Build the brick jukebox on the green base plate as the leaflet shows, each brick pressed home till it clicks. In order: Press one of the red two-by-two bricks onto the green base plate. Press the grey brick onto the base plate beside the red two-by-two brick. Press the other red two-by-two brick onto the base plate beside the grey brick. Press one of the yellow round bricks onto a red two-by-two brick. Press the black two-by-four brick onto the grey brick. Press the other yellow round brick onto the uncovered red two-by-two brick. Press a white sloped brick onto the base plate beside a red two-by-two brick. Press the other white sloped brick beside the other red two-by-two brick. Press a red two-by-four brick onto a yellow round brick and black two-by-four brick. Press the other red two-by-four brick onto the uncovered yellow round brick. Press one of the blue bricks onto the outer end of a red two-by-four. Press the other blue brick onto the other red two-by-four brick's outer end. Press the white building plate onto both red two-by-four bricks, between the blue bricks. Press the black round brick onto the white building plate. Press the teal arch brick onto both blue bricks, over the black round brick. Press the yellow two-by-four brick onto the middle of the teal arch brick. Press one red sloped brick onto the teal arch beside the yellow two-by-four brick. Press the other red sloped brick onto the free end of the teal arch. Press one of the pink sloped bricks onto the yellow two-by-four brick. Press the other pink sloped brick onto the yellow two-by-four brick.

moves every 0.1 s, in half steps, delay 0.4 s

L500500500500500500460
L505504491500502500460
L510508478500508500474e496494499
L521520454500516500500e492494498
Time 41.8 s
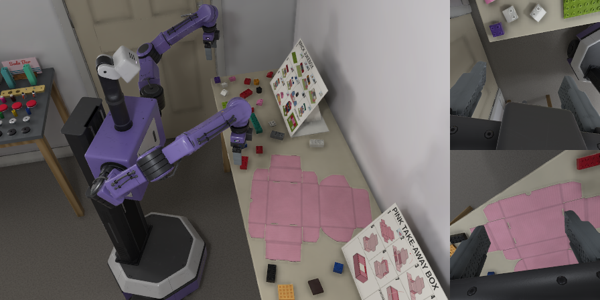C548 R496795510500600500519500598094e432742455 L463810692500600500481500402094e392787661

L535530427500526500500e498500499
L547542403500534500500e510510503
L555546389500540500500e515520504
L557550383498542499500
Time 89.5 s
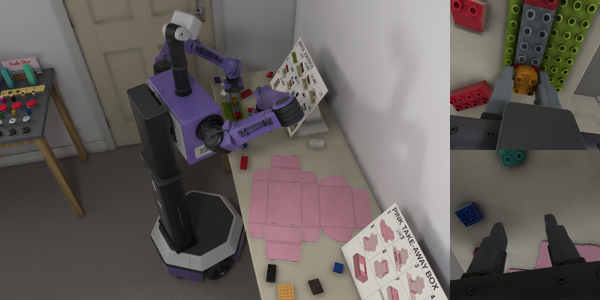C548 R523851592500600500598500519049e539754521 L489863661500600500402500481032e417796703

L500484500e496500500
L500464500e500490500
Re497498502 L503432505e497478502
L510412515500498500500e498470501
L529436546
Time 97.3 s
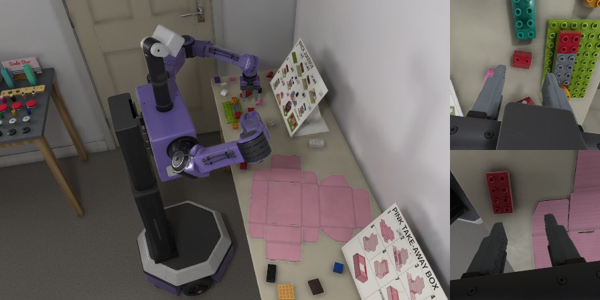C548 R507851553500600500600500497049e508753480 L509849647500600500400500498048e433792682

R524506436500502500500
R534508407500504500500
R544510386
R547510374500504500500
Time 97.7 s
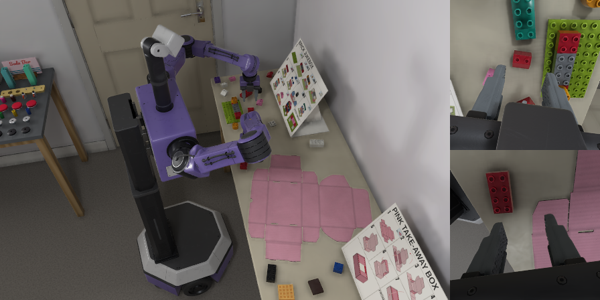C548 R508851552500600500600500497049e508753478 L509849647500600500400500498048e433792682

R547510371
R546512370497504500500
R546512370497504500500
R547512374497504500500e428538416
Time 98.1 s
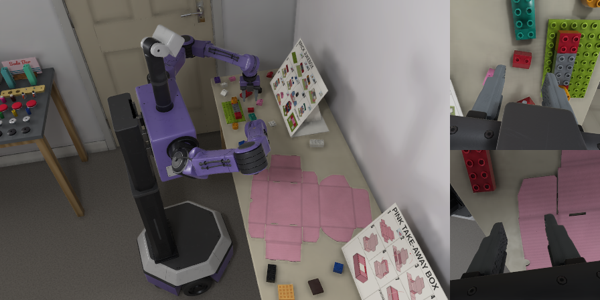C548 R514852537500600501600500496049e501756462 L509849647500600500400500499048e433792682

R537510398
R526508424497502500500
R519504445497502500500
R514502455
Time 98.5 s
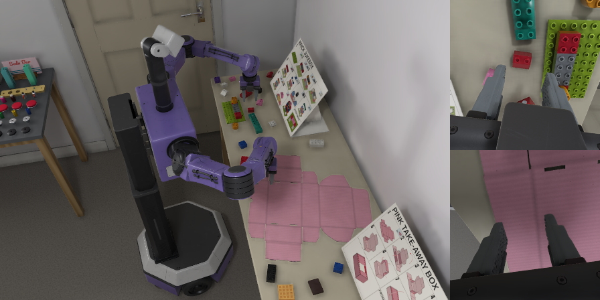C548 R522854516500600501600500493049e490763444 L509849647500600500400500499048e433792682

R511504458499500501500e483472503
R511506458e491396554
R516506436500502500500e491348596
R522506408499504499500e487348612
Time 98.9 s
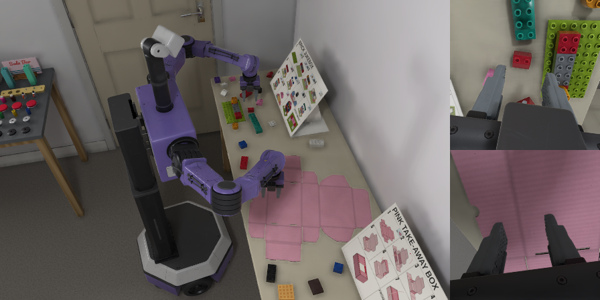C548 R526855503500600501600500492049e483766438 L509849647500600500400500498048e433792682

R520506381500506497500e481384598
R515506364500506497500e483424573
R502510357500506497500e484452549
R492510359499506499500e489470531
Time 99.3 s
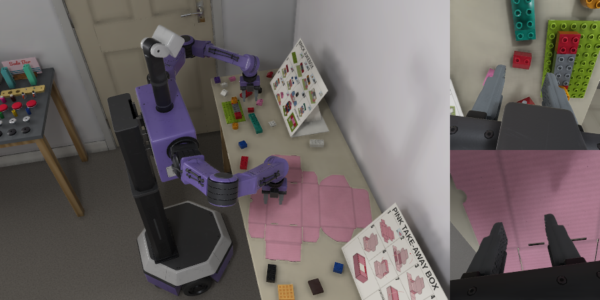C548 R528857495498600501600502492049e482748449 L509849647500600500400500498048e433792682

R483512361499506499500e491484517
R478510364e494494503
R476512363497504500500e496504493
R476512363499504501500e497512483
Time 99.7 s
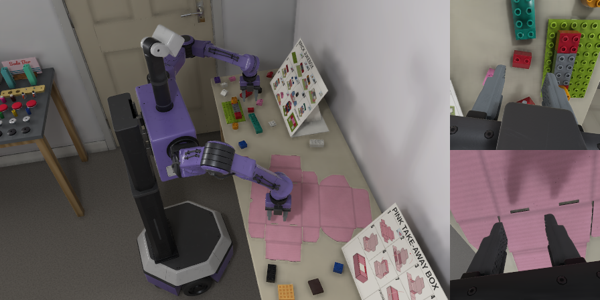C548 R530858473500600501599501489049e479737459 L509849647500600500400500499048e433792682

R476514366499504501500e500518477
R479512371500504500500e502522473
R482510391e503520475
R486508418497502500500
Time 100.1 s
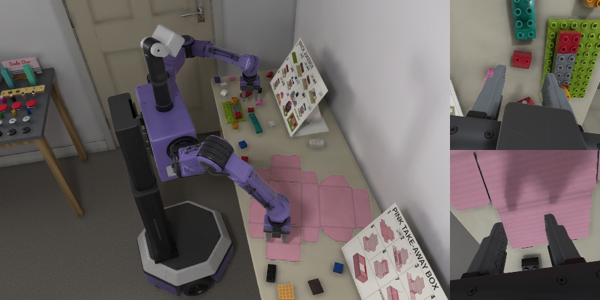C548 R527860451500600500599500486049e478737458 L509849647500600500400500498048e433792682

R490506450497502500500
hold
R497500492
hold
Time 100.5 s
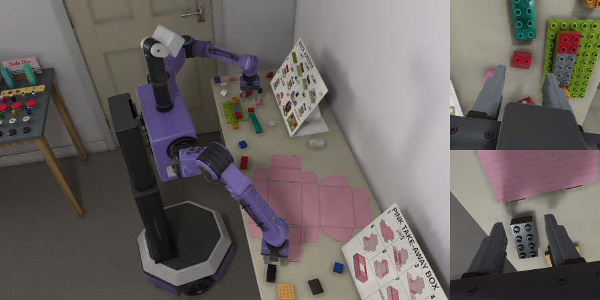C548 R523862430500600501599500484049e478741453 L509849647500600500400500499048e433792682

hold
hold
R500500500
hold
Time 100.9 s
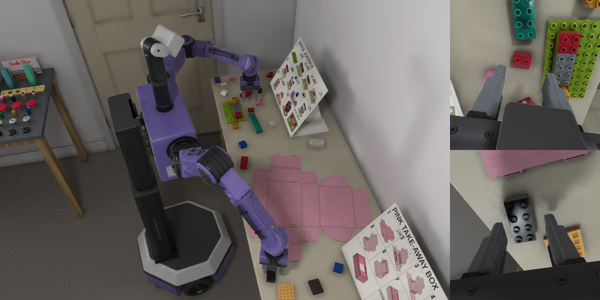C548 R522862426500600500599500483049e478742453 L509849647500600500400500498048e433792682

hold
R499502501
R496506501
R494508503
R494510503
R494516503
R497524503
R499530501
R500530500
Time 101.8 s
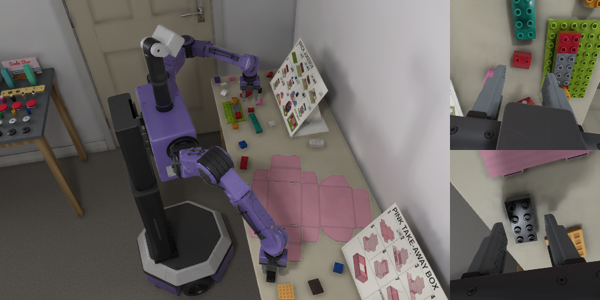C548 R522863426500600500599500484049e478742452 L509849647500600500400500499048e433792682

R501522499
R500514500
hold
hold
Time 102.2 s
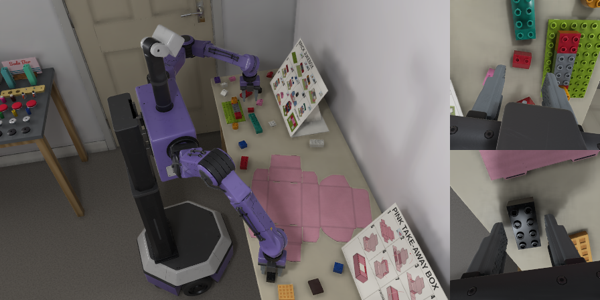C548 R521867426500600500599500484049e479744451 L509849647500600500400500499048e433792682

hold
R500500500500500500460
R500500500500500500460
R500500500500500500469
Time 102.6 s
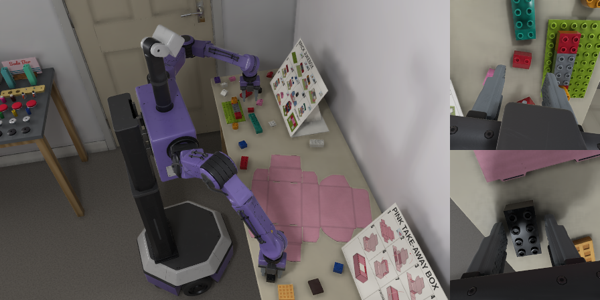C548 R522869426500600500599500483049e480745450 L509849647500600500400500498048e433792682

hold
R500498500
R499484501
R500466508e490476518
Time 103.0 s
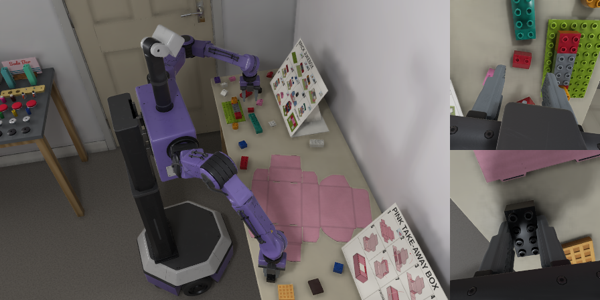C548 R522869426500600500599500483031e480745450 L509849647500600500400500498048e433792682

R498448541e486458540
R500442579e487446558
R498452615e494444571
R500470636501500501500e504452575
R498486646e512462575
R499494650e510470567
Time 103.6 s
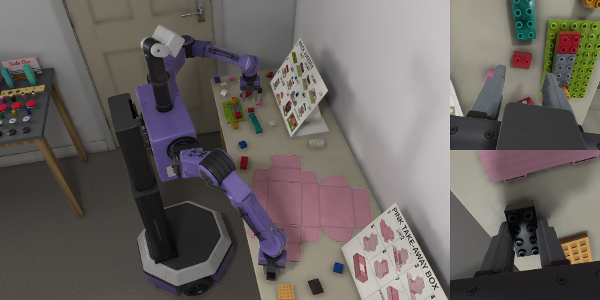C548 R522864429500600499599500483031e478740455 L509849647500600500400500499048e433792682

R498496651e508476557
R497496653503502500500e507480552
R497496653e508484551
R498496651e513490550
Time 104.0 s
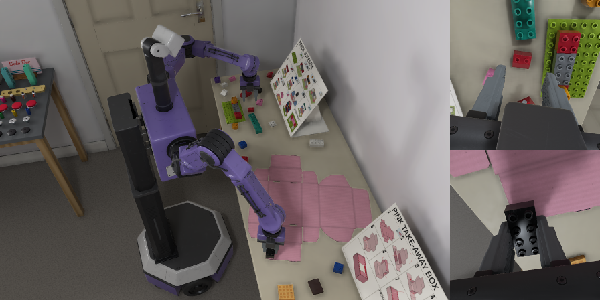C548 R522859451500600499599500483031e479732468 L509849647500600500400500498048e433792682

R498496651e514494545
R498496651e518498544
R499496653501502499500e521502544
R499496653e525506545
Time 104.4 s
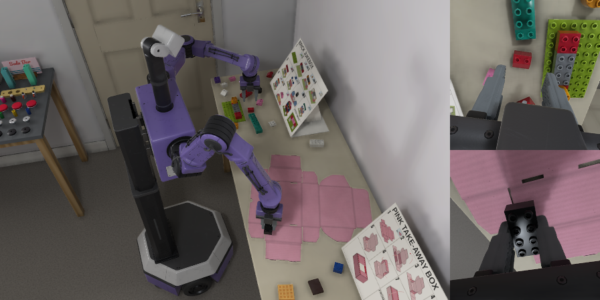C548 R521858476500600499598500483031e481729478 L509849647500600500400500498048e433792682

R501496654e528510548
R501494654e532514550
R501494654e531516557
R501494654e534520557
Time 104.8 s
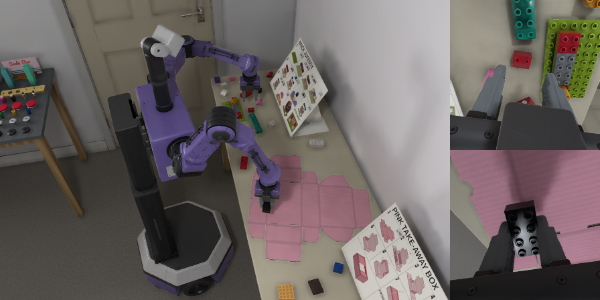C548 R521858500500600499598500482031e484729486 L509849647500600500400500499048e433792682

R501494654503502500500
R501494654
R499494653
R498496646
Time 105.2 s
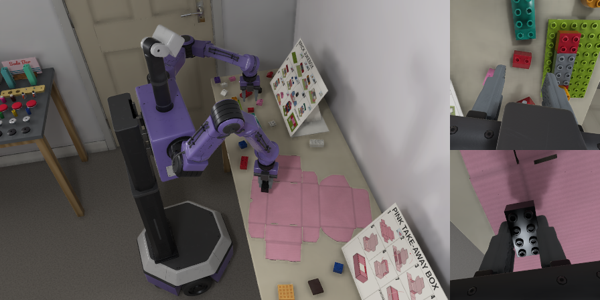C548 R521857525500600499598500482031e489731496 L509849647500600500400500499048e433792682

R498496620
R501496589503502500500e517524540
R501496552e513516518
hold
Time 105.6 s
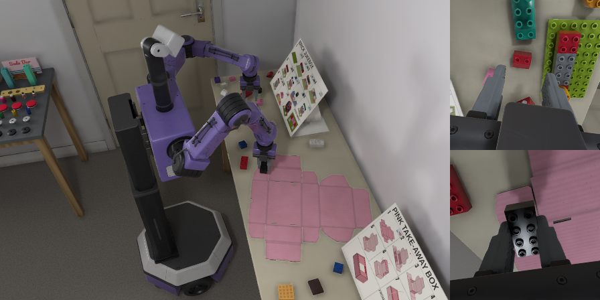C548 R521856549500600499598500481031e493735509 L509849647500600500400500499048e433792682

hold
hold
R501500501
hold
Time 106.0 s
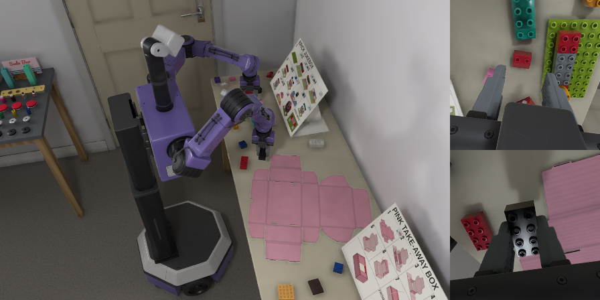C548 R521856563500600500598500480031e495738514 L509849647500600500400500499048e433792682

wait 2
B500500501
B500500509
B500500524
L499500501 B500500541
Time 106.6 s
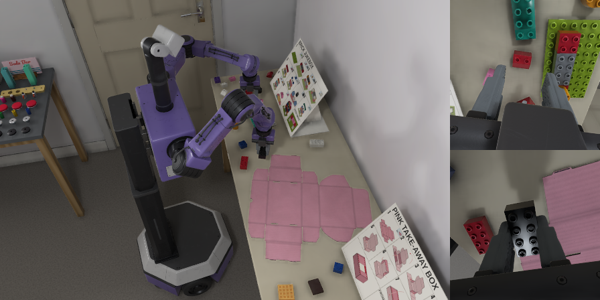C548 R521856564500600500598500480031e495739514 L509849647500600500400500498048e433792682

R498498504 B500500555
L495500504 B500500564
B500500569
R498500501500498500500 B500500568
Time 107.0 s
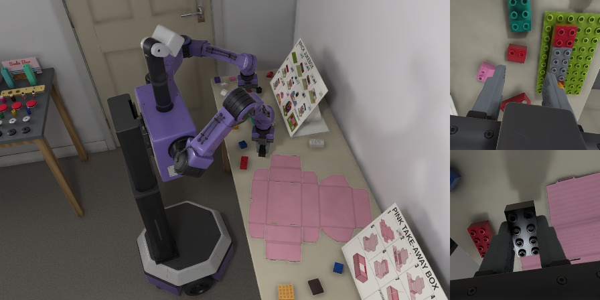C548 R520856571500600500599500486031e498739519 L503849653500600500400500492048e424792683

B500500563
B500500553
B500500540
R501500497 B500500524
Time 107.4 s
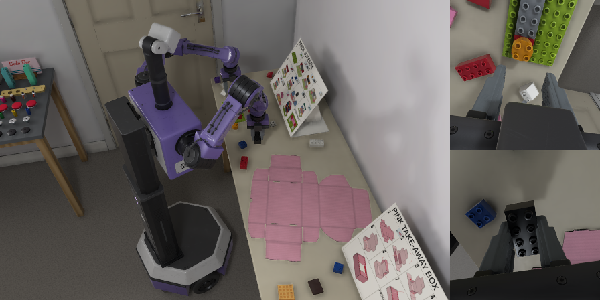C548 R513856592500600500600500506031e502739537 L480849669500600500404500473048e397792683

R503500497 L504500498
R503500497500502500500 L506500498
R503500497
hold
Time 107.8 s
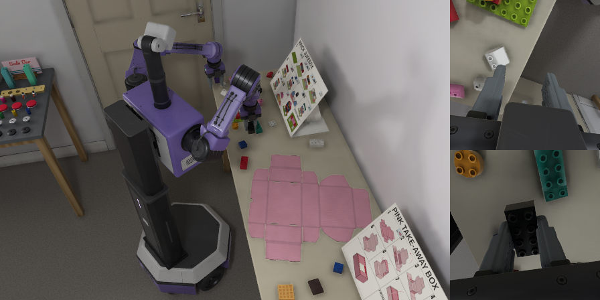C548 R507856605500600500598500520031e503739548 L464849677500600500408500461048e381792680

hold
hold
R495500513 L505506513
R490500528 L512516530500498500500
